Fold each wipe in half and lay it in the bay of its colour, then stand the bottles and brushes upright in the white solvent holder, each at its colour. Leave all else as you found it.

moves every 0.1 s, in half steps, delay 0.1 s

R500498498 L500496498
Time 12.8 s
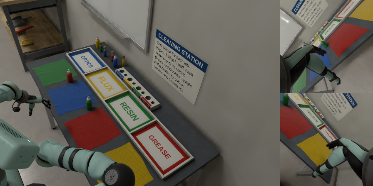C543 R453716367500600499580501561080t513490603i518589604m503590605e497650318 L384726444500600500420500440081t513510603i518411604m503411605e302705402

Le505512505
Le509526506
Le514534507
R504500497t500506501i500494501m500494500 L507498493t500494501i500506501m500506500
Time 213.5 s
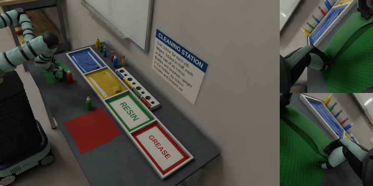C543 R373765559500600500580500560035t513515604i517562605m504564605e388662514 L346765595501600500420500440000t510465604i518457606m503452605e291689639

Rt500504500i500496500m500496500
Rt500504500i500496500m500496500
Rt500504500i500496500m500496500
Rt500504500i500496500m500496500
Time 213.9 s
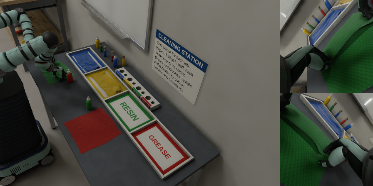C543 R373765559500600500580500560026t513519604i517556605m504559605e388662514 L346765595501600500420500440000t510465604i518457606m503452605e291689639

Rt500504500i500496500m500496500
Rt500504500i500496500m500496500
Rt500504500i500495500m500496500
Rt500504500i500495500m500496500
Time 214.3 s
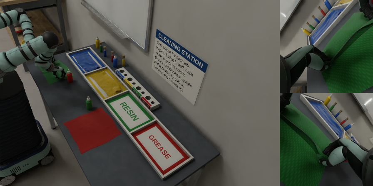C543 R373765559500600500580500560017t513523605i517552605m504554605e388662514 L346765595501600500420500440000t510465604i518457606m503452605e291689639

Rt500505500i500496500m500496500
Rt500505500m500496501
Rt500505500m500496501
Rt500507498i500494498m500499499
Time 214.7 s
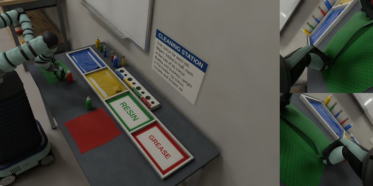C543 R373765559500600500580500560009t513527605i517548606m504550606e388662514 L346765595501600500420500440000t510465604i518457606m503452605e291689639

Rt502522491i499484494m500493496
Rt504532483i499477489m500489494
R500500498t503529485i499480490
Rt503527486i500482490m500492496
Rt503525488i499483492m501493497
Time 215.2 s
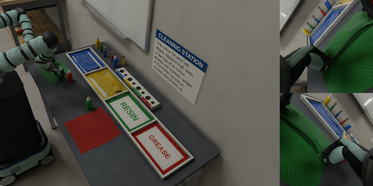C543 R373765559500600500580500560001t514532604i517544605m503546604e388662514 L346765595501600500420500440000t510465604i518457606m503452605e291689639

Rt502521491i499486494m501494498
Rt501518493i499488495m500495498
Rt500515495i499490496m500496499
Rt500512496i499492497m500497499
Rt500509497i499494498m500498499
Rt500507498i500495499m500498500
Rt500505499i500496499m500499500
Rt500504499i500497499
hold
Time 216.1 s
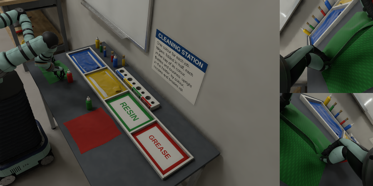C543 R373765559500600500580500560002t513531605i518544606m504546605e388662514 L346765595501600500420500440000t510465604i518457606m503452605e291689639

Rt499504499
Rt499503499
Ri500498499
hold
hold
Rt499502499
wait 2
Rt500503499
Rt500505499i499496499
Rt500507499i499495499m500499500
hold
Rt500505499i500496499
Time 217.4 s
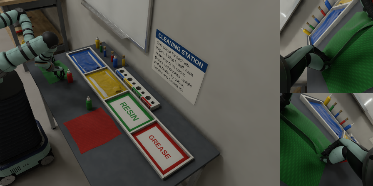C543 R373765559500600500580500560002t513530605i517544606m504546605e388662514 L346765595501600500420500440000t510465604i518457606m503452605e291689639

hold
R498498498t500504499i500497499 L500498498
R498490498 L500490498
R498480498 L500480498
R498470498 L497470496
